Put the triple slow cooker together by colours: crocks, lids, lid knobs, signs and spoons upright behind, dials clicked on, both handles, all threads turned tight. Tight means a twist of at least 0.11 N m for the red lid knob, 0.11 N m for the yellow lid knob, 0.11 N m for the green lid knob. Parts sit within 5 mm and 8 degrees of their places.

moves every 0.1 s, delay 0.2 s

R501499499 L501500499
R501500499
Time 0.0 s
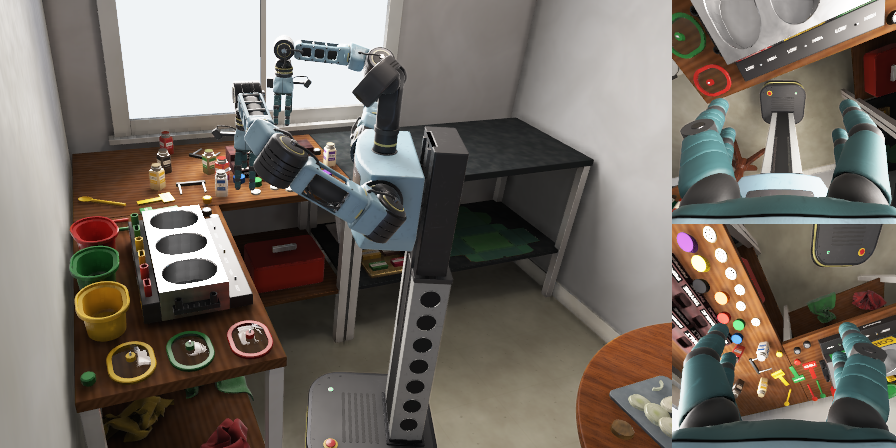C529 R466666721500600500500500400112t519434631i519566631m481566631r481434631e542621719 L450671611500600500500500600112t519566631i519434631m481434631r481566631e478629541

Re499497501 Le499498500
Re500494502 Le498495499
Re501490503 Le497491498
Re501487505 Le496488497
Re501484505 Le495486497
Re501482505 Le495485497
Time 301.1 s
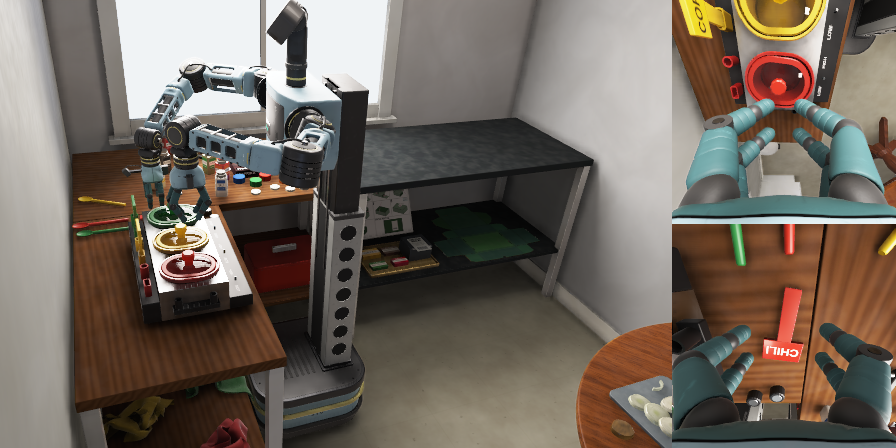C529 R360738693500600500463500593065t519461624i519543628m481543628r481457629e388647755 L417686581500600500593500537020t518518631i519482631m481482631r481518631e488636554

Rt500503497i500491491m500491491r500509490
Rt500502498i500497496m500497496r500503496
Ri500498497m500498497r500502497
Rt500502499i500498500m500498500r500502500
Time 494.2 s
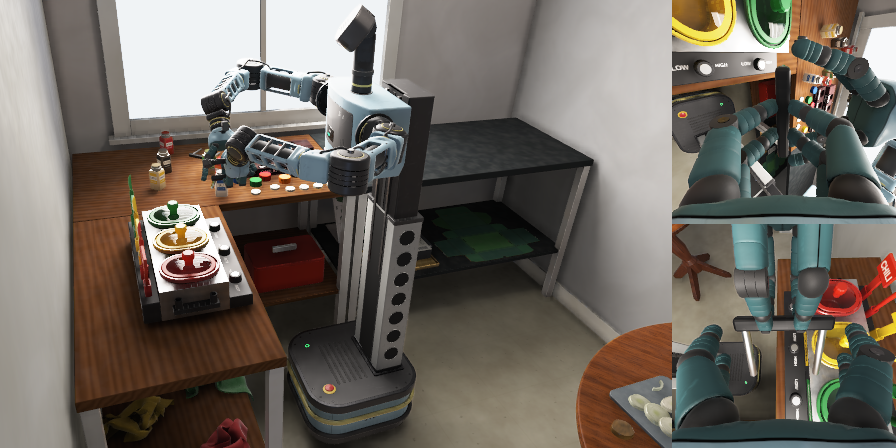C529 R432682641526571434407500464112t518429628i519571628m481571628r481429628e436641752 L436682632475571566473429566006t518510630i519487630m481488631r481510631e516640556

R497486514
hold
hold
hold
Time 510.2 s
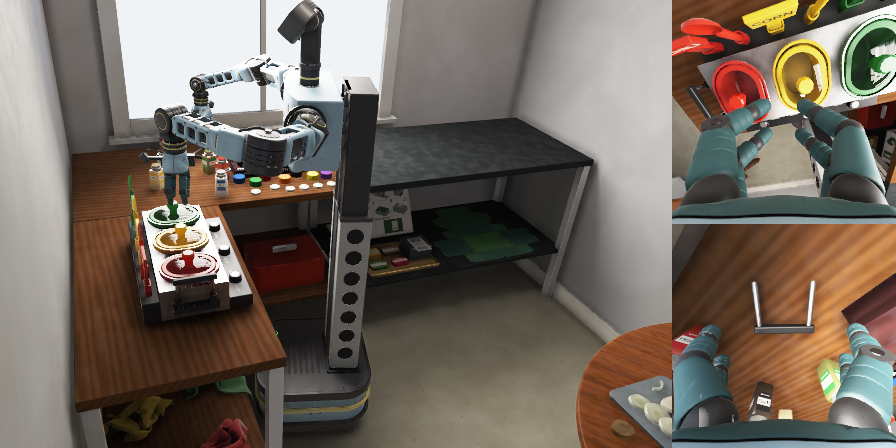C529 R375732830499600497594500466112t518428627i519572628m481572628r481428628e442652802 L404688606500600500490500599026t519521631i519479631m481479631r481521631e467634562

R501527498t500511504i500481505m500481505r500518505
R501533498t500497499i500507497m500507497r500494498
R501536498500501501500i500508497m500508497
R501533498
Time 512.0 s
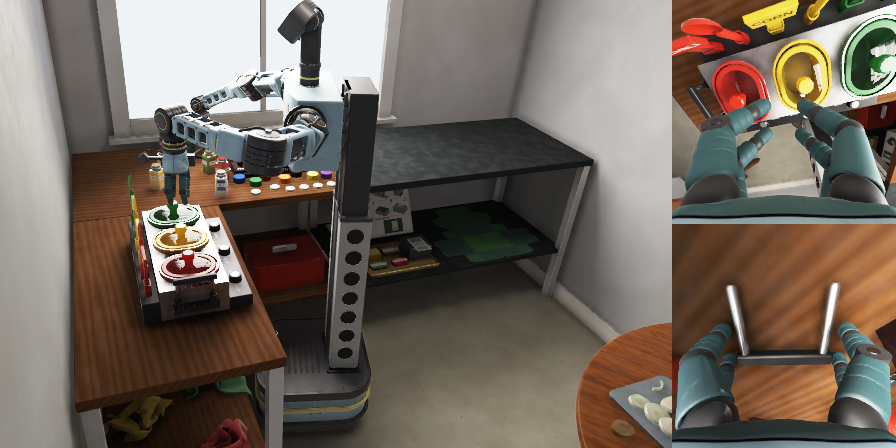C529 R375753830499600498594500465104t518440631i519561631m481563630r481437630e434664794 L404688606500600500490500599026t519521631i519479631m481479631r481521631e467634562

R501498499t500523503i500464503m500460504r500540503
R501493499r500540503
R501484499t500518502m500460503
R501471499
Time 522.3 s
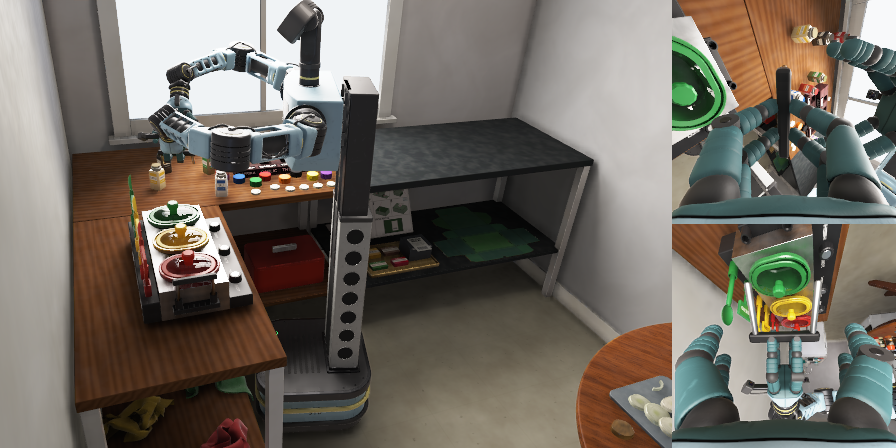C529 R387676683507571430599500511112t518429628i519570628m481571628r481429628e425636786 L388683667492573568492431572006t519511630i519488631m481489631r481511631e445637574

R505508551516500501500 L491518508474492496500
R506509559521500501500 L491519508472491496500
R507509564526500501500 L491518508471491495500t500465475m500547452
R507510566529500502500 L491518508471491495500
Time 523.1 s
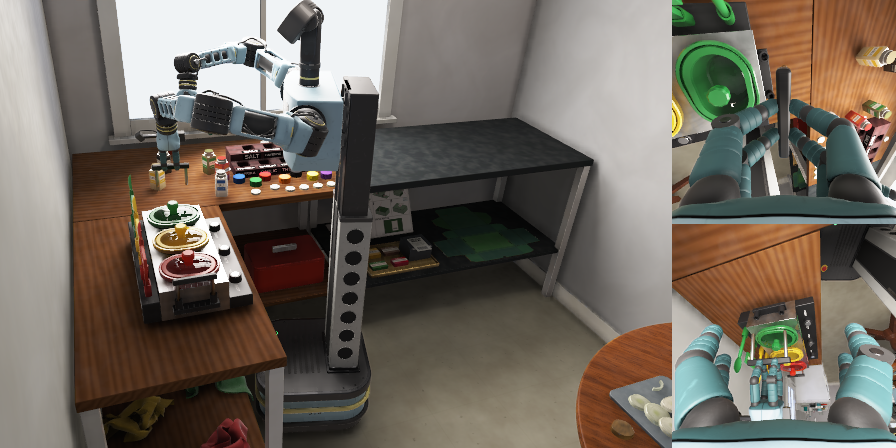C529 R388682714503592462599501511112t518429628i519570628m481571628r481429628e434633795 L382695670494597523474477594006t519511630i519488631m481489631r481511631e431624598

R506508553521500501500 L495525504
R505507545516500501500 L498520502
R505505533511500500500 L501512500498499500500
R504503523508500500500
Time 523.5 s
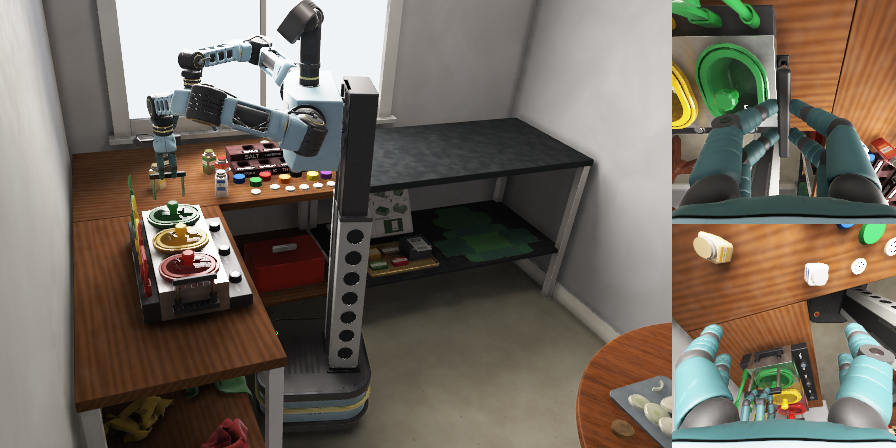C529 R389686735501599489599500511112t518429628i519570628m481571628r481429628e439633799 L379703672501600499465501594006t519511630i519488631m481489631r481511631e425626615

R502502513
L501500499
R501500502
hold
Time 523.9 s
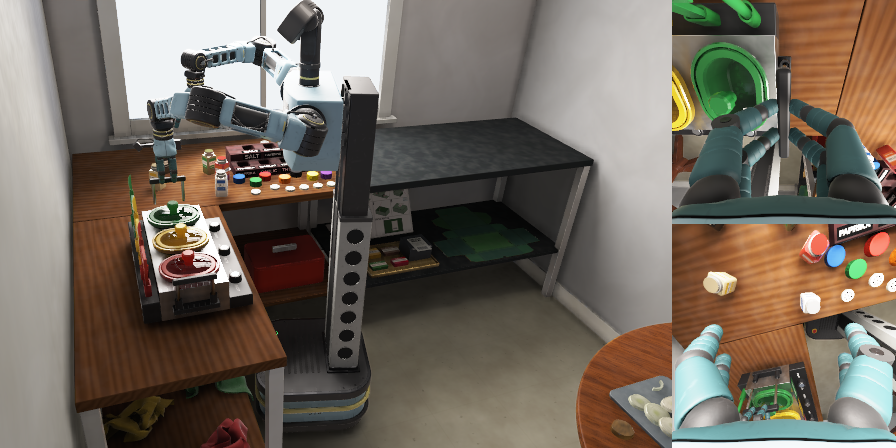C529 R389687745500600499599500511112t518429628i519570628m481571628r481429628e442634801 L379706672501600497465503593006t519511630i519488631m481489631r481511631e424628616

hold
hold
Lt500466476r500453452
hold
R501499498 L501499498
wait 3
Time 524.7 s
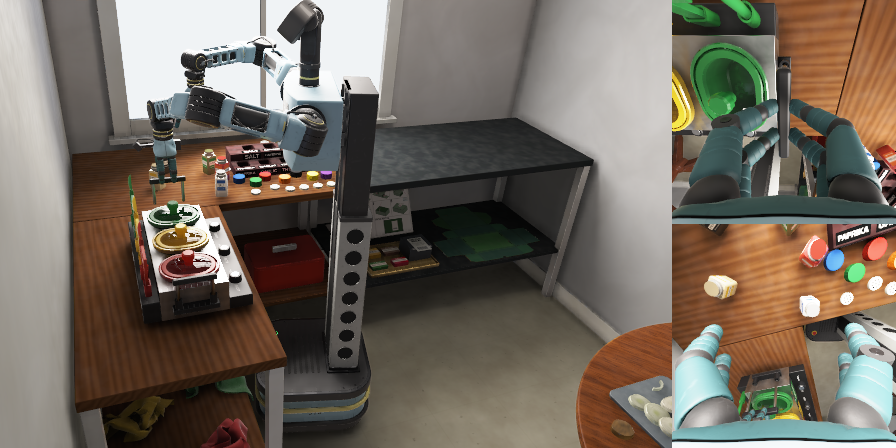C529 R389687746500600500599500511112t518429628i519570628m481571628r481429628e442634801 L379706672501600497465503593006t519511630i519488631m481489631r481511631e424628616

L502498499
hold
hold
L502505498
L502512498500500499500
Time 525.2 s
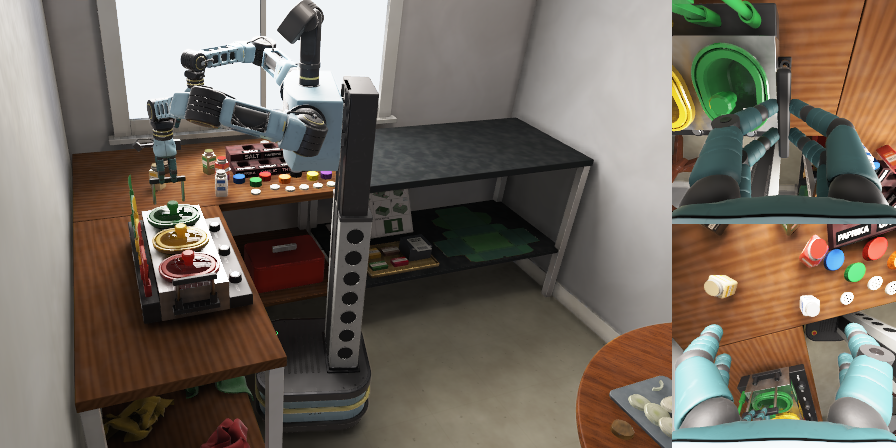C529 R389687745500600500599500511112t518429628i519570628m481571628r481429628e442634801 L379706672501600497465503593006t519511630i519488631m481489631r481511631e424628616

L502517498
L502518499
L502516499e498506505
L502515499
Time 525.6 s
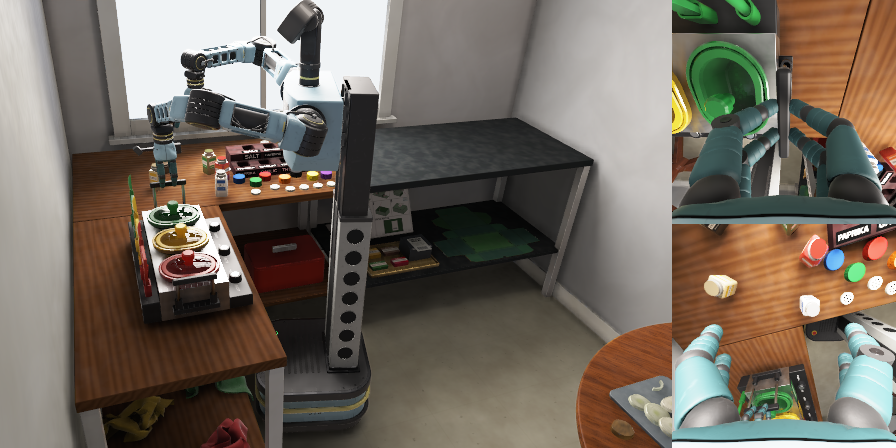C529 R389687745500600500599500511112t518429628i519570628m481571628r481429628e442634801 L379711672502600497465503594006t519511630i519488631m481489631r481511631e423630616

L502513499
L501511499
L501507498
Lt500466477m500547451
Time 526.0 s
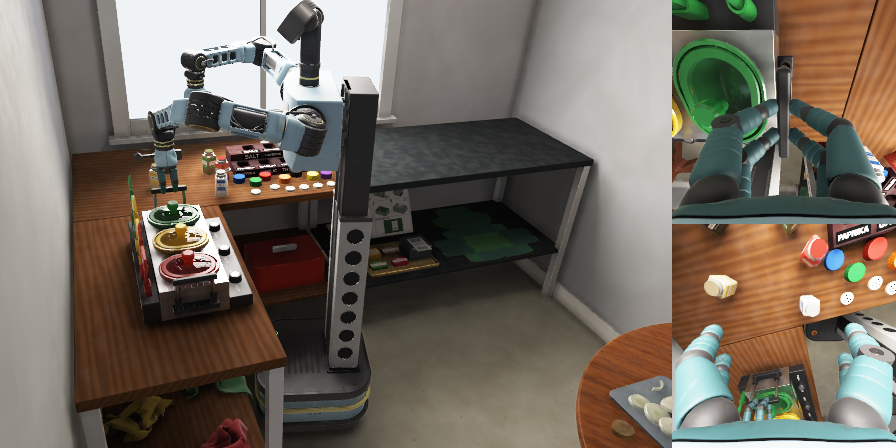C529 R389687745500600500599500511112t518429628i519570628m481571628r481429628e442634801 L379715672502600497465503594006t519511630i519488631m481489631r481511631e423632618

hold
hold
hold
hold
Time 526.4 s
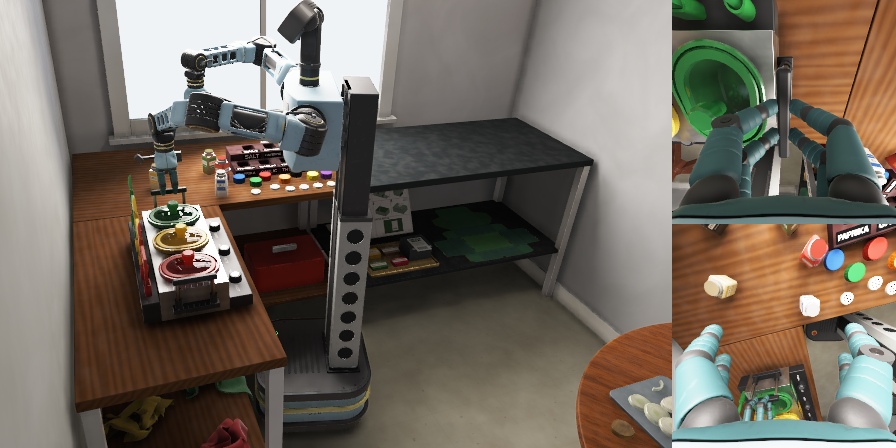C529 R389687745500600500599500511112t518429628i519570628m481571628r481429628e442634801 L379716672502600497465503594006t519511630i519488631m481489631r481511631e423632618

L502504499
L502507499
L502511499
L502514499
L502516499
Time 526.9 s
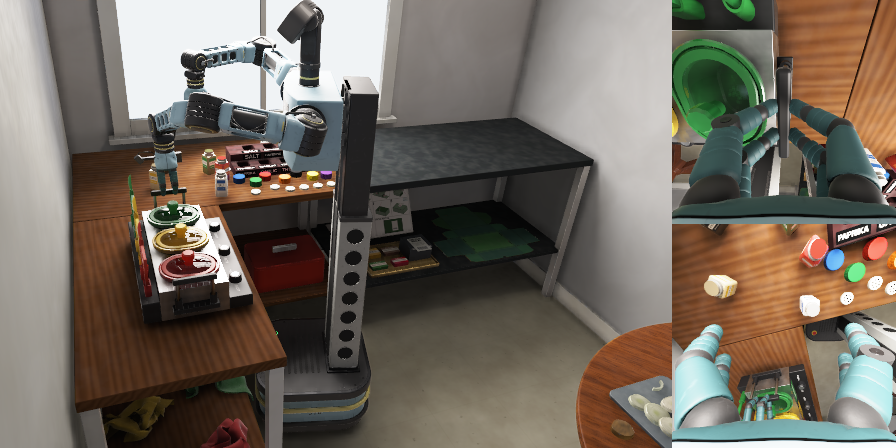C529 R389687745500600500599500511112t518429628i519570628m481571628r481429628e442634801 L379717672502600497465503594006t519511630i519488631m481489631r481511631e423633618

L501516498
L502515498
L502513498
L502512499t500464473m500547454r500454454
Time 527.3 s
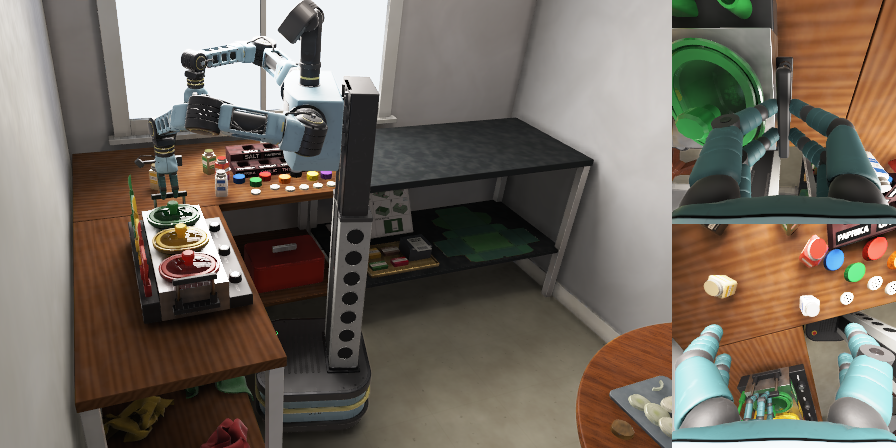C529 R389687745500600500599500511112t518429628i519570628m481571628r481429628e442634801 L379721672502600497465503593006t519511630i519488631m481489631r481511631e422635618

hold
L502509499
L502506498
L502503498
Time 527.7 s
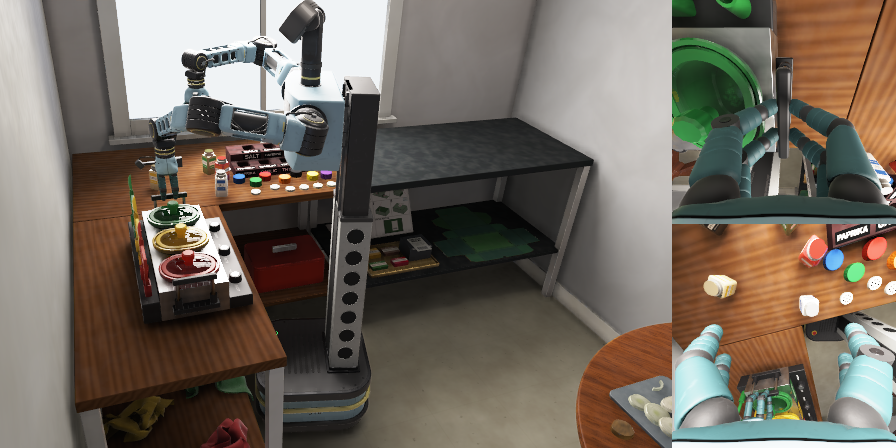C529 R390687745500600500599500511112t518429628i519570628m481571628r481429628e442634801 L379721672502600497465503593006t519511630i519488631m481489631r481511630e422635619

L502501498
L502500499
hold
hold
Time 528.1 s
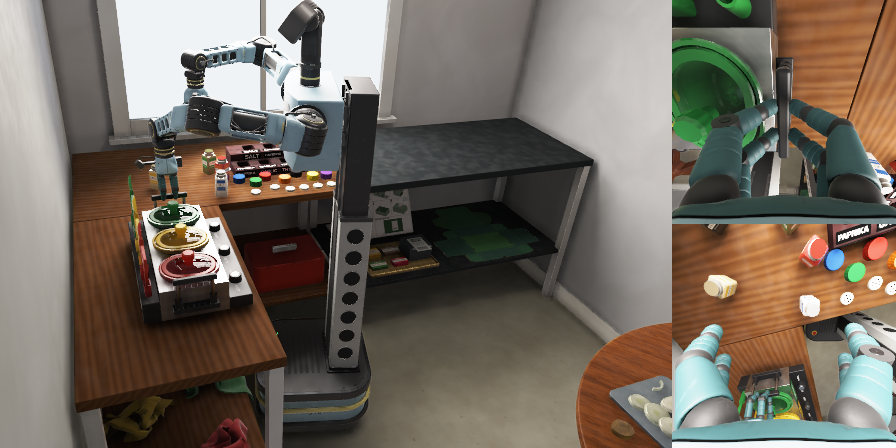C529 R389687745500600500599500511112t518429628i519570628m481571628r481429628e442634801 L379721672502600497465503594006t519511630i519488631m481489631r481511630e422635618

Lt500471482i500541468m500540469r500460469
Lt500489495i500517492m500516492r500484492
Lt500501500i500499500m500499500r500501500
Lt500503500i500497500m500497500r500503500
Lt500505500i500495500m500496500r500505500
Lt500508500i500492500m500492500r500508500
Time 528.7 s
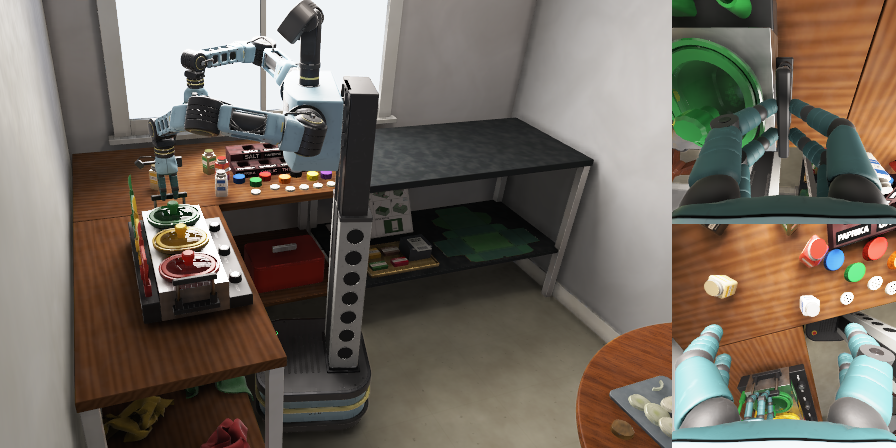C529 R389687745500600500599500511112t518429628i519570628m481571628r481429628e442634801 L379721672502600497465503594008t519512630i519487631m481487631r481512631e422635618

Lt500509501r500508500
Lt500505501i500496500m500495500r500505500
hold
hold
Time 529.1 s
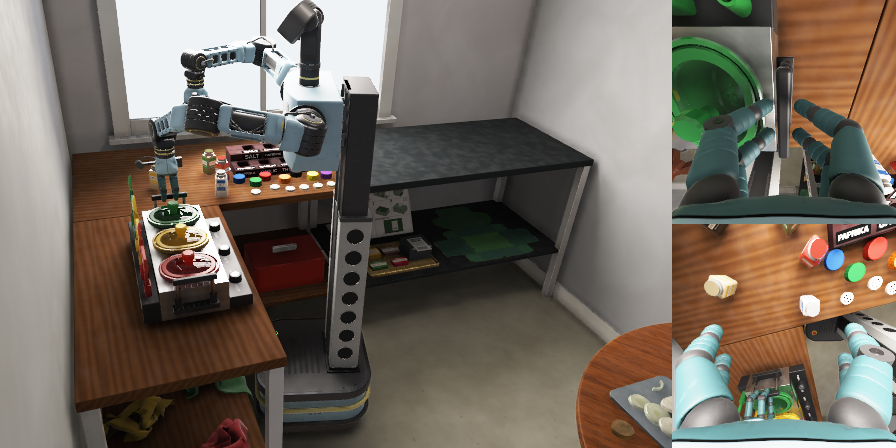C529 R389687745500600500599500511112t518429628i519570628m481571628r481429628e442634801 L379721672502600497465503593023t519520631i519480631m481481631r481519631e422635618

L501493499t500506500i500494500m500494500r500506500
L501485499t500510500i500490500m500490500r500510500
L501474499
L503465499
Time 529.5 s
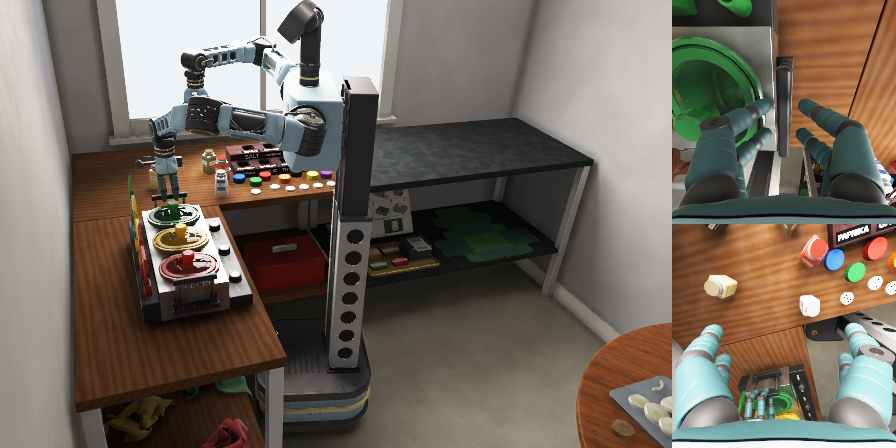C529 R389687745500600500599500511112t518429628i519570628m481571628r481429628e442634801 L379719672502600497465503593035t519526631i519475631m481475631r481525631e422634618

L507455499r500503500
L512447499
L519442500
L524440500e514466490
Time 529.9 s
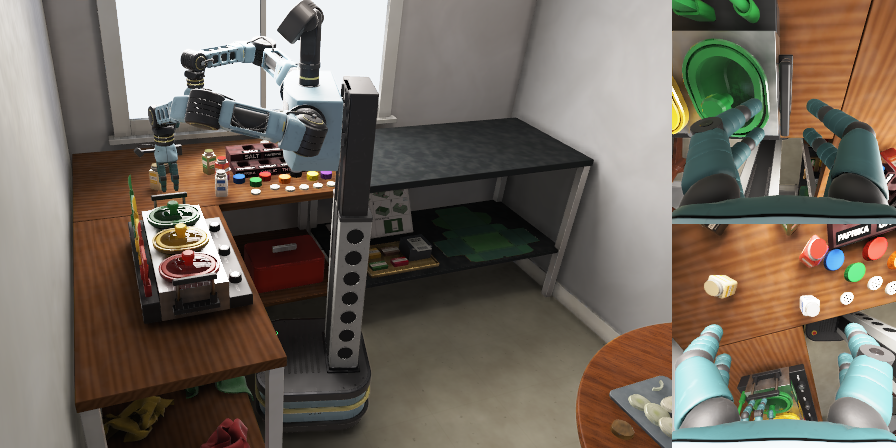C529 R389687745500600500599500511112t518429628i519570628m481571628r481429628e442634801 L381706672502600497465503594046t519531631i519469631m481469631r481531631e424627615

L527441500
L527445500
L524452500
L520459500
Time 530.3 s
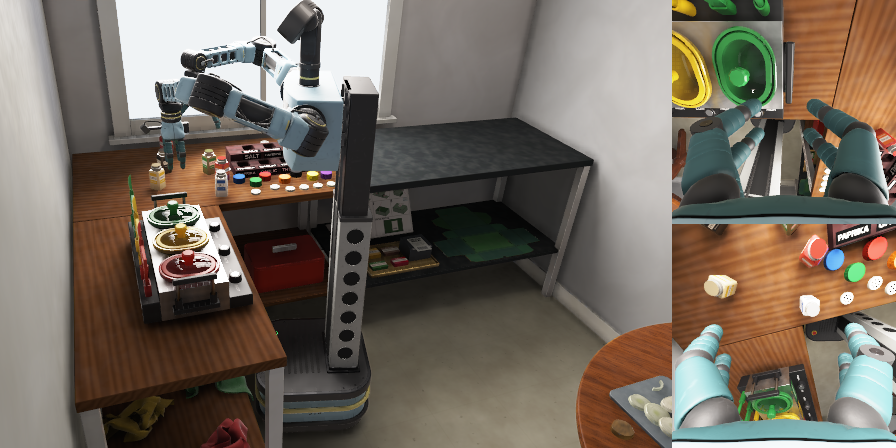C529 R389687745500600500599500511112t518429628i519570628m481571628r481429628e442634801 L388687672501600497465503593046t519531631i519469631m481469631r481531631e429616612

L516468500
L511477499
L507487499
L504494499
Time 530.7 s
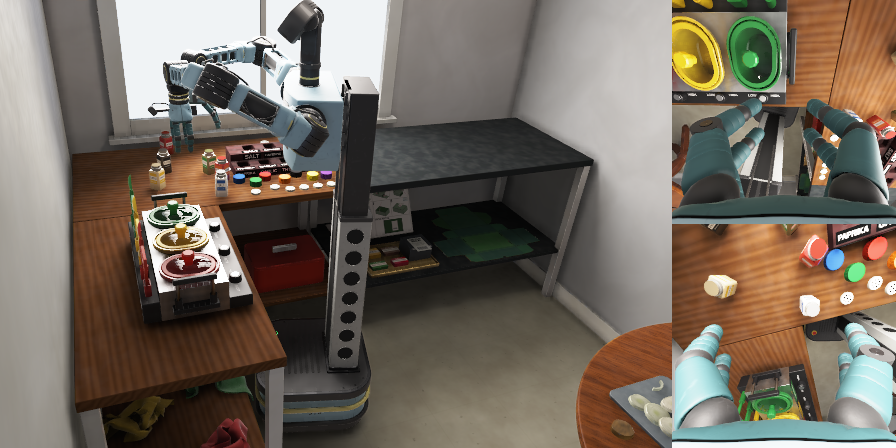C529 R389687745500600500599500511112t518429628i519570628m481571628r481429628e442634801 L393677673502600497465503594046t519531631i519469631m481469631r481531631e432612610

hold
hold
hold
hold
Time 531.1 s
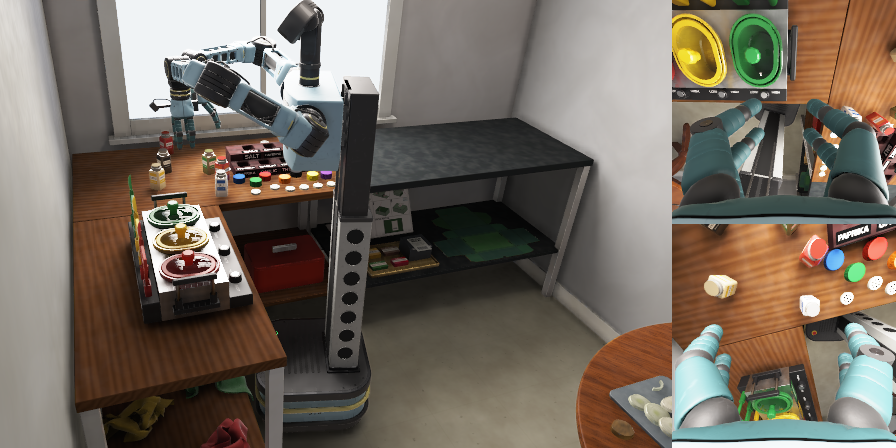C529 R389687745500600500599500511112t518429628i519570628m481571628r481429628e442634801 L394675673502600497465503593046t519531631i519469631m481469631r481531631e433610610

hold
hold
hold
hold
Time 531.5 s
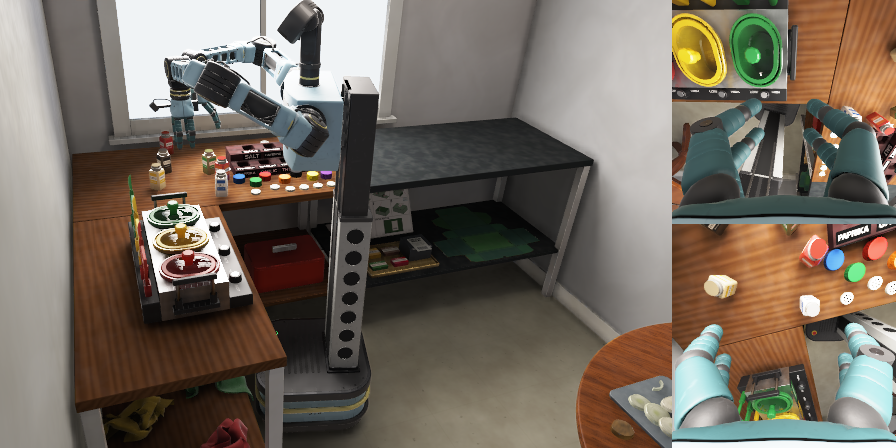C529 R389687745500600500599500511112t518429628i519570628m481571628r481429628e442634801 L394675673502600497465503593046t519531631i519469631m481469631r481531631e433610610

hold
hold
hold
hold
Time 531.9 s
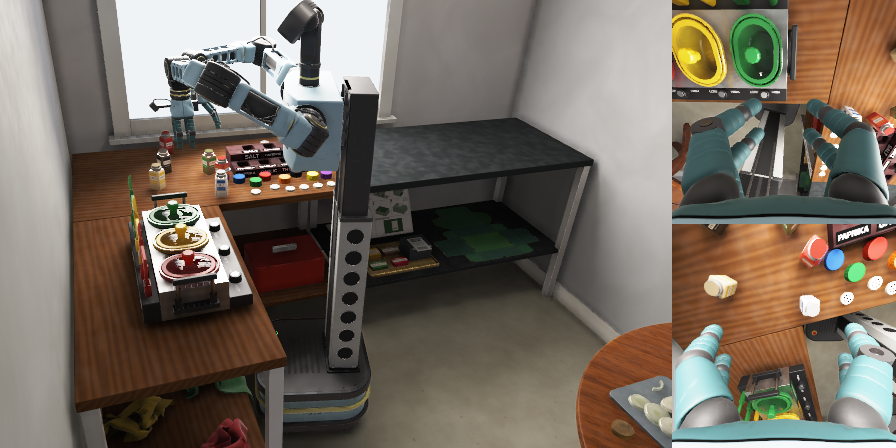C529 R389687745500600500599500511112t518429628i519570628m481571628r481429628e442634801 L394675673502600497465503593046t519531631i519469631m481469631r481531631e433610610

done
